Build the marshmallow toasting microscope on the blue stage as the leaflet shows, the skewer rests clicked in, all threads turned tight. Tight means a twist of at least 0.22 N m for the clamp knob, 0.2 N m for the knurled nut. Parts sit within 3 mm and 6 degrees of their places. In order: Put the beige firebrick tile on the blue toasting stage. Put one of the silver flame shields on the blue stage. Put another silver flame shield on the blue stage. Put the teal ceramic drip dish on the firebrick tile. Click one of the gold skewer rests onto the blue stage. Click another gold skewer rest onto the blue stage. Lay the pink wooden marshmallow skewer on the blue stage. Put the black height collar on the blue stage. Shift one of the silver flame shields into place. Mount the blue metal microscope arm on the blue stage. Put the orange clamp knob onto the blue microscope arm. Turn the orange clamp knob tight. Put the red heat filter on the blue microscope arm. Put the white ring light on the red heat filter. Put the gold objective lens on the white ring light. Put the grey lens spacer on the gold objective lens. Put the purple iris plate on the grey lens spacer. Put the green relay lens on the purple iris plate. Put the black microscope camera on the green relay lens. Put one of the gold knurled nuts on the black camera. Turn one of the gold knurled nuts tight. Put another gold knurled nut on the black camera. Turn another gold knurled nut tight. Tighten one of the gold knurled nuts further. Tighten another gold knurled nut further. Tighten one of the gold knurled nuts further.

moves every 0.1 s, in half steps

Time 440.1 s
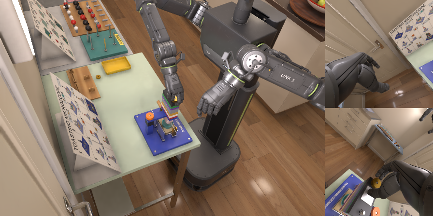C549 R528698432500600500543500410037t518512605i520562606m505562605r492534555l483532549e493630519 L547654381500600500584500554033t513492605i512430605m505463562r491466556l482467550e637636384

Rt499501500l500500501
Rt498502500
Rt497502500i500499499m500499500l500501501
R501498503t496503500i500497499
R501496503500494500500t497516497i500492498m500493498r500500498l500501499
R501496503500476500500t499529492i499486497m500487496l500500498
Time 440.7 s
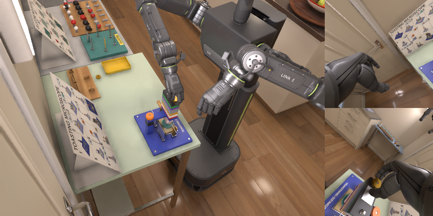C549 R528698432500600501543500410029t514517604i520558605m505560605r492534555l482533550e493630518 L547654382500600500584500554033t513492605i512430605m505463562r491466556l482467550e637636384

R501496503500454500500t502533488i498485496m499484494r500500497e474560496
R501496503498436499500t499494502i500506502m500505502r500500501l500500501
R501496503498430499500t498492502i501508502m500507502
R502500501498446499500t497491501i501508501m501507502
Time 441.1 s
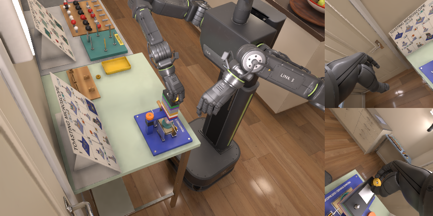C549 R528697432500600501567501425026t514520605i519559606m505559605r492534554l482533549e489640517 L547654382500600500584500554033t513492605i512430605m505463562r491466556l482468550e637636384

R501506503t498495500i501503500m501503501l500500501
Rt500500499i500499500m500499500
Rt500502500i500498500
hold
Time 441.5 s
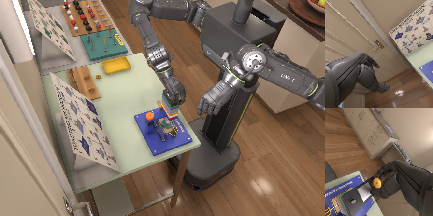C549 R528698432500600500576500435032t512516604i520561606m505561606r492534555l482533550e488644516 L547654382500600500584500554033t513492605i512430605m505463562r491466556l482467550e637636384

Rt501502500
Rt501502500
hold
Rt501503500i500495499m500497499
R502506501t501505500i500493500m500494500
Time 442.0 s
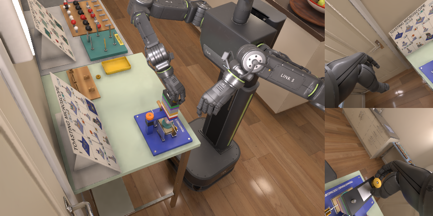C549 R528697432500600500576501435029t512517604i520558605m505559605r492534555l482533550e488644516 L547654382500600500584500554033t513492605i512430605m505463562r491466556l482468550e637636384

R502508501498502499500i500494500
R502508501498512499500t500505500i500495500m500495500
R501506503498524499500t500505500i500499500m500499500e503480511
R500508504500534500500t500506500
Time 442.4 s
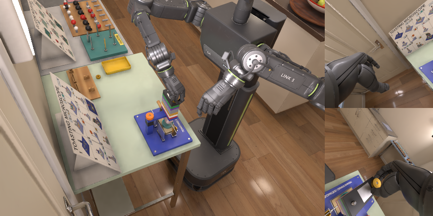C549 R528698432500600500571500430024t511519605i521555606m505556606r492534555l482533550e488643516 L547654382500600500584500554033t513492605i512430605m505463562r491466556l482467550e637636384

R500508504500538500500t501507500
R501508503499540497500t502508499
R501508503499540497500t503508499m500499499
R501508503499540497500t504509499i499499499e520450506
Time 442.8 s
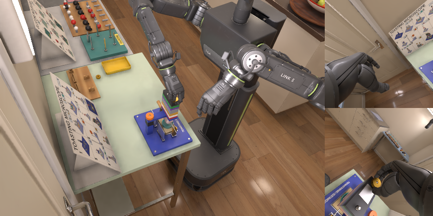C549 R527698432500600500555501417022t509521605i521556606m505557606r492534555l482533550e490637518 L547654382500600500584500554033t513492605i512430605m505463562r491466556l482468550e637636384

R502508504498538499500e525446502
R502508504498528499500t504507500
Rt505507499i499495499m500497499
Rt507518494i499489497m500491496r500500498l500500498
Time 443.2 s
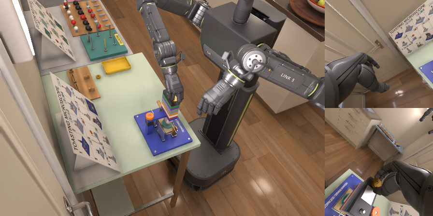C549 R528698432500600500543500410020t507523604i520555605m505556605r492534555l482533550e493629518 L547654382500600500584500554033t513492605i512430605m505463562r491466556l482468550e637636384

Rt509529488i498484495m499486494
Rt509531486i497484494m499485493r500500497l501500498
Rt508530487i497484494l501501498
Rt506523492i498488496m500489496l500500499
Rt502508498i500496499m500496499r500500501
Rt500499500i500501500m500501500l500500501
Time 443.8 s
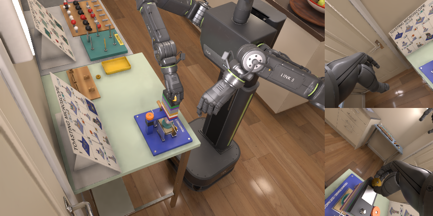C549 R528698432500600500542500409017t507525604i521554605m504556605r492534552l482533547e493629519 L547654382500600500584500554033t513492605i512430605m505463562r491466556l482468550e637636384

Rt500498500i500502500m500501500l500500501
Rt501498500i500502500m500502500
R501506503t501497500i500502500m500502500
Rt502493501i500506500m500505500
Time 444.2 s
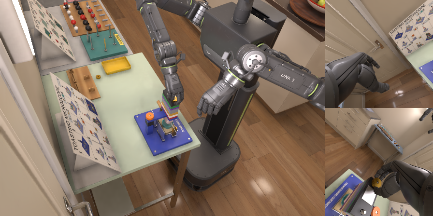C549 R528698432500600500542500409022t507524603i521557605m504558605r492534553l482533548e493629518 L547654382500600500584500554033t513492605i512430605m505463562r491466556l482467550e637636384

Rt504492501m501504500r500500501l500500501
Rt506491502i499503500m501502500r500500502
Rt507492502l500500501
Rt508492502l500500501
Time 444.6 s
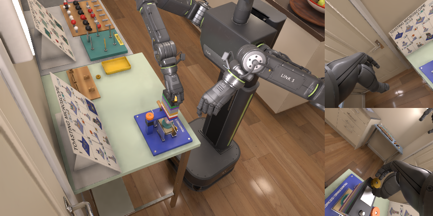C549 R528698432500600500543500410030t510519604i520562605m505561605r492534555l482533549e493629518 L547654381500600500584500554033t513492605i512430605m505463562r491466556l482467550e637636384

Rt508493501
hold
Rt506494501
hold
Rt504496501
hold
Rt503495500i500503500m500503500
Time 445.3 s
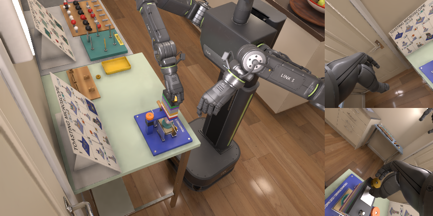C549 R528698432500600500543500410034t515515605i520562605m505561605r492534555l482533550e493629518 L547654381500600500584500554033t513492605i512430605m505463562r491466556l482467550e637636384

Rt502495500
R502502504t502495500i500502500
R501478506t501495500
R497452508
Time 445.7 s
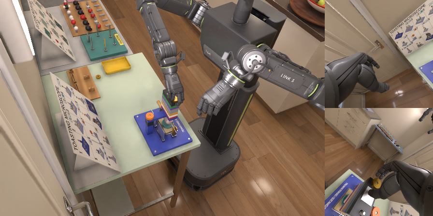C549 R528696432500600500543500409041t516511605i520564605m505564605r492534555l482533550e493629519 L547654381500600500584500554033t513492605i512430605m505463562r491466556l482468550e637636384

R481434523500504500500t498500500
R460436541t497503500e491488560
R437468562500506500500t497504500
R420502578500508500500
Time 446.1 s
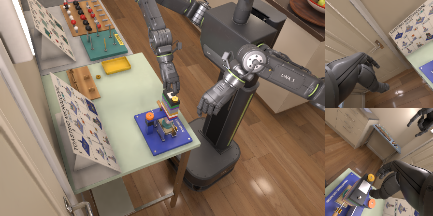C549 R521688438500600500540500408038t513513605i520564605m505564605r492534555l482533550e492627527 L547654382500600500584500554033t513492605i512430605m505463562r491466556l482467550e637636384

R408532586500510500500
R403548590500510500500e472548601
R402554592500510500500e479552598
R404556593500510500500e486554597
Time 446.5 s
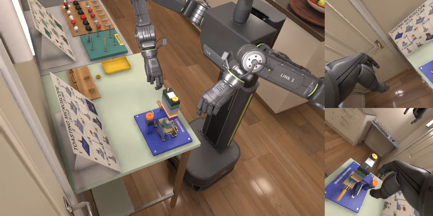C549 R506695452500600499535499406038t513514605i520564605m505564605r492534555l482533550e488634543 L547654382500600500584500554033t513492605i512430605m505463562r491466556l482467550e637636384

R406554592502510501500e491556596
R406556592502510501500e497556591
R405554591502510501500e502556584
R403556590500510500500e507554580
